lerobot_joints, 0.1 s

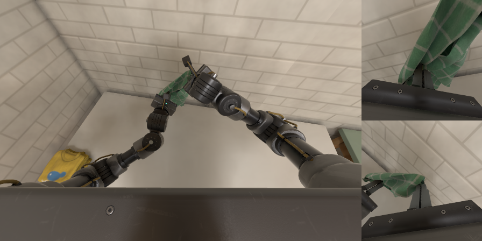R joints 48 15 -58 121 1 -98 11, 589 -56 1189, 86 7 -50, 41 -67 61, 2. L joints 21 11 -56 103 46 -38 -23, 616 64 1063, 97 -15 -18, -22 -86 -46, 2. Torso joints 890. Base. Head 0 57. Camera 120 0 1572, 54 0 -84, 0 -100 0
{"right_j1.pos": 47.8, "right_j2.pos": 15.3, "right_j3.pos": -57.7, "right_j4.pos": 121.1, "right_j5.pos": 0.9, "right_j6.pos": -98.4, "right_j7.pos": 10.6, "right_grip.pos": 2, "left_j1.pos": 21.0, "left_j2.pos": 10.6, "left_j3.pos": -56.3, "left_j4.pos": 103.3, "left_j5.pos": 46.2, "left_j6.pos": -38.3, "left_j7.pos": -23.4, "left_grip.pos": 2, "t1.pos": 890.3, "forward.pos": 0.0, "left.pos": 0.0, "turn_left.pos": 0.0, "pan.pos": 0.1, "tilt.pos": 57.2}

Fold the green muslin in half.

{"right_j1.pos": 42.6, "right_j2.pos": 16.5, "right_j3.pos": -53.1, "right_j4.pos": 123.6, "right_j5.pos": 3.0, "right_j6.pos": -96.0, "right_j7.pos": 3.5, "right_grip.pos": 0, "left_j1.pos": 22.9, "left_j2.pos": 14.3, "left_j3.pos": -58.2, "left_j4.pos": 107.2, "left_j5.pos": 44.6, "left_j6.pos": -40.8, "left_j7.pos": -28.0, "left_grip.pos": 0, "t1.pos": 888.5, "forward.pos": 0.0, "left.pos": 0.0, "turn_left.pos": 0.0, "pan.pos": 0.1, "tilt.pos": 57.2}
